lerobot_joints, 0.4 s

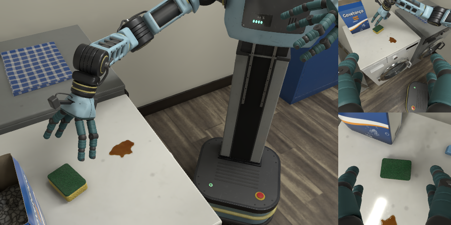R joints 50 45 -26 72 -140 77 -65, 654 -459 984, 52 -16 -84, -36 -93 -4, 112, tips 19 -66 131, 19 66 131, -19 66 131, -19 -66 131. L joints 66 32 -27 115 -84 89 -93, 423 31 1241, 16 -79 -59, -98 -21 2, 112, tips 19 66 131, 19 -66 131, -19 -66 131, -19 66 131. Torso joints 713. Camera 1123 -67 1579, -72 -20 -66, -27 96 0
{"right_j1.pos": 49.8, "right_j2.pos": 45.1, "right_j3.pos": -26.0, "right_j4.pos": 71.6, "right_j5.pos": -140.2, "right_j6.pos": 77.2, "right_j7.pos": -64.7, "right_grip.pos": 100, "right_thumb_x.pos": 18.6, "right_thumb_y.pos": -65.9, "right_thumb_z.pos": 131.1, "right_index_x.pos": 18.6, "right_index_y.pos": 65.7, "right_index_z.pos": 131.2, "right_middle_x.pos": -18.6, "right_middle_y.pos": 65.7, "right_middle_z.pos": 131.2, "right_ring_x.pos": -18.6, "right_ring_y.pos": -65.8, "right_ring_z.pos": 131.2, "left_j1.pos": 66.3, "left_j2.pos": 32.3, "left_j3.pos": -26.5, "left_j4.pos": 115.4, "left_j5.pos": -84.1, "left_j6.pos": 89.0, "left_j7.pos": -93.1, "left_grip.pos": 100, "left_thumb_x.pos": 18.6, "left_thumb_y.pos": 66.1, "left_thumb_z.pos": 131.0, "left_index_x.pos": 18.6, "left_index_y.pos": -66.2, "left_index_z.pos": 131.0, "left_middle_x.pos": -18.6, "left_middle_y.pos": -66.2, "left_middle_z.pos": 131.0, "left_ring_x.pos": -18.6, "left_ring_y.pos": 66.2, "left_ring_z.pos": 131.0, "t1.pos": 712.8}

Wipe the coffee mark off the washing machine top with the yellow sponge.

{"right_j1.pos": 57.0, "right_j2.pos": 36.8, "right_j3.pos": -31.4, "right_j4.pos": 53.1, "right_j5.pos": -146.1, "right_j6.pos": 73.4, "right_j7.pos": -63.4, "right_grip.pos": 100, "right_thumb_x.pos": 18.6, "right_thumb_y.pos": -65.8, "right_thumb_z.pos": 131.2, "right_index_x.pos": 18.6, "right_index_y.pos": 65.7, "right_index_z.pos": 131.2, "right_middle_x.pos": -18.6, "right_middle_y.pos": 65.7, "right_middle_z.pos": 131.2, "right_ring_x.pos": -18.6, "right_ring_y.pos": -65.7, "right_ring_z.pos": 131.2, "left_j1.pos": 66.3, "left_j2.pos": 32.3, "left_j3.pos": -26.5, "left_j4.pos": 115.5, "left_j5.pos": -84.0, "left_j6.pos": 89.0, "left_j7.pos": -93.1, "left_grip.pos": 100, "left_thumb_x.pos": 18.6, "left_thumb_y.pos": 66.1, "left_thumb_z.pos": 131.0, "left_index_x.pos": 18.6, "left_index_y.pos": -66.2, "left_index_z.pos": 131.0, "left_middle_x.pos": -18.6, "left_middle_y.pos": -66.2, "left_middle_z.pos": 131.0, "left_ring_x.pos": -18.6, "left_ring_y.pos": 66.2, "left_ring_z.pos": 131.0, "t1.pos": 712.8}
